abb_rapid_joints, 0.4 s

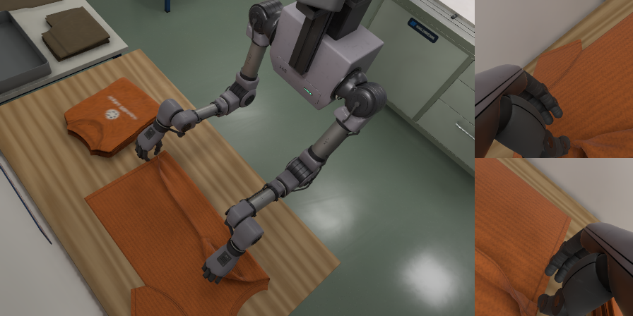R joints 4 -3 98 -3 -65 0, 507 -252 74, 0 0 -100, 100 0 0, 25, tips 15 27 124, 22 66 126, 5 66 126, -13 67 121, -32 66 109. L joints 19 -2 80 -3 -61 0, 598 253 86, 2 0 -100, -100 1 -2, 24, tips 15 -27 124, 22 -66 125, 5 -66 125, -13 -67 122, -33 -70 110. Torso joints 554. Base. Camera 928 443 1362, -45 -31 -84, -74 65 16
T_ROB_R: MoveAbsJ [3.9,-3.2,97.9,-2.9,-64.6,-0.3], vmax, fine, tool0;
T_ROB_R: g_MoveTo 24.6;
T_ROB_R: Set_thumb [15.3,26.8,124.3];
T_ROB_R: Set_index [22.2,66.3,125.7];
T_ROB_R: Set_middle [5.0,66.4,125.6];
T_ROB_R: Set_ring [-12.6,67.1,121.4];
T_ROB_R: Set_little [-32.1,66.3,109.2];
T_ROB_L: MoveAbsJ [18.8,-2.4,80.3,-2.5,-61.1,0.0], vmax, fine, tool0;
T_ROB_L: g_MoveTo 24.0;
T_ROB_L: Set_thumb [15.5,-27.2,124.5];
T_ROB_L: Set_index [22.2,-66.2,125.3];
T_ROB_L: Set_middle [5.0,-66.1,125.3];
T_ROB_L: Set_ring [-12.5,-66.8,121.6];
T_ROB_L: Set_little [-32.8,-69.6,109.8];
Set_torso [553.5];
Set_base [0.0,0.0,0.0];

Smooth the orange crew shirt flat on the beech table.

T_ROB_R: MoveAbsJ [-0.6,-3.8,101.7,-3.3,-63.2,-0.6], vmax, fine, tool0;
T_ROB_R: g_MoveTo 11.5;
T_ROB_R: Set_thumb [15.4,34.4,123.8];
T_ROB_R: Set_index [21.9,59.1,125.2];
T_ROB_R: Set_middle [5.0,59.7,125.1];
T_ROB_R: Set_ring [-12.3,60.8,121.4];
T_ROB_R: Set_little [-31.2,62.1,109.2];
T_ROB_L: MoveAbsJ [12.3,-2.6,87.7,-2.3,-61.6,-0.2], vmax, fine, tool0;
T_ROB_L: g_MoveTo 14.8;
T_ROB_L: Set_thumb [15.0,-33.6,123.5];
T_ROB_L: Set_index [21.8,-59.7,124.8];
T_ROB_L: Set_middle [5.0,-60.7,125.4];
T_ROB_L: Set_ring [-12.3,-61.0,121.6];
T_ROB_L: Set_little [-31.5,-62.2,108.8];
Set_base [0.1,-0.1,0.0];
